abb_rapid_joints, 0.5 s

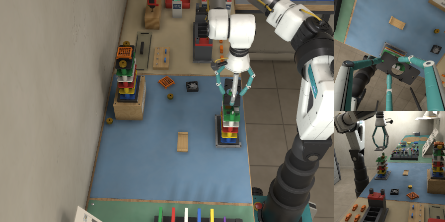R joints 108 46 -86 135 -71 93 5, 275 -104 239, 0 0 -100, -10 -100 0, 54, tips 0 -31 199, 30 17 199, -31 17 199. Torso joints 383. Base. Camera 435 868 1283, 5 -65 -76, -100 -4 -2
MoveAbsJ [107.6,45.6,-86.2,134.7,-71.3,92.9,5.5], vmax, fine, tool0;
g_MoveTo 54.4;
Set_thumb [0.0,-30.7,198.9];
Set_index [30.4,17.3,199.4];
Set_middle [-30.7,17.3,199.2];
Set_torso [382.9];
Set_base [0.0,0.0,0.0];

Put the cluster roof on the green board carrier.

MoveAbsJ [105.2,44.9,-88.0,137.0,-74.8,90.8,1.5], vmax, fine, tool0;
g_MoveTo 39.7;
Set_thumb [0.0,-21.3,197.0];
Set_index [16.0,9.7,196.4];
Set_middle [-15.8,9.3,195.8];
Set_base [-0.1,0.1,0.0];
